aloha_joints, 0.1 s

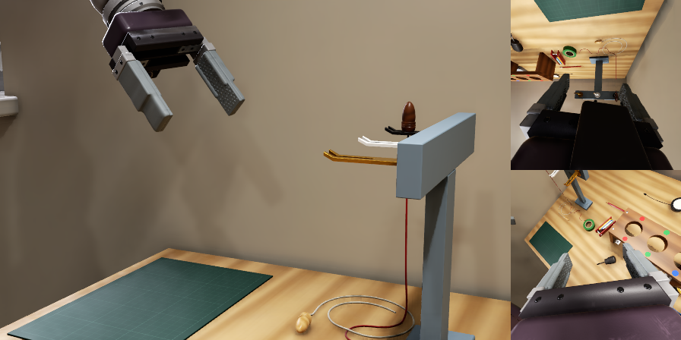R joints 33 -13 44 147 114 42 11, 299 -174 1070, 58 35 -74, 41 -91 -11, 94. L joints 29 3 53 117 107 40 3, 389 208 1022, 54 -41 -74, 67 74 8, 94. Torso joints 810. Base. Camera 473 -496 1085, -3 98 -19, 100 3 -1
[0.507, 0.050, 0.922, 2.044, 1.860, 0.707, 0.047, 1.00, 0.572, -0.230, 0.775, 2.567, 1.996, 0.738, 0.200, 1.00, 0.810, 0.000, 0.000, 0.000]

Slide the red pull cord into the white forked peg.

[0.509, 0.048, 0.924, 2.045, 1.860, 0.709, 0.045, 1.00, 0.573, -0.232, 0.776, 2.568, 1.997, 0.739, 0.199, 1.00, 0.810, 0.001, 0.000, -0.002]
